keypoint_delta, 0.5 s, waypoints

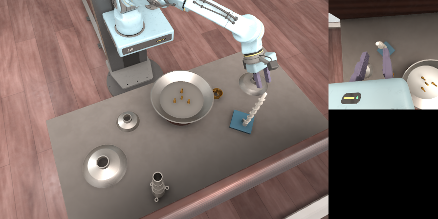R 344 687 496, 36 75 -55, -83 -1 -56, 34. Base. Camera 991, 1 87 49, 100 -1 0

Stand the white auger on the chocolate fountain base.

R519541484503498501503499500
